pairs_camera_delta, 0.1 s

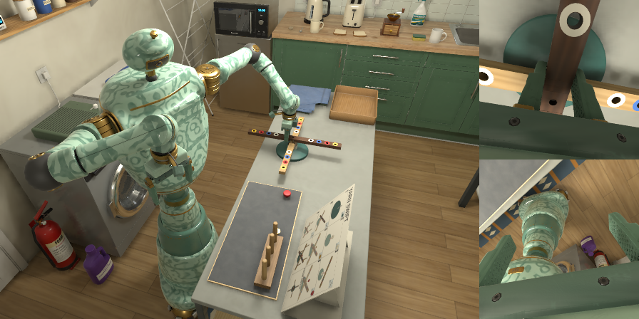R -192 85 965, 3 76 65, -69 49 -53, 110. L 245 -116 1721, 2 75 66, 33 -62 71, 30. Base. Camera 1127, -3 -76 -65

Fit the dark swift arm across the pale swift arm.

R: position x=+0 y=+0 z=+0 | L: position x=+0 y=+1 z=+1 rotation rx=+0.0 ry=+0.0 rz=-0.1 grip=-29 | base forward=+0 left=+0 turn_left=+0.0
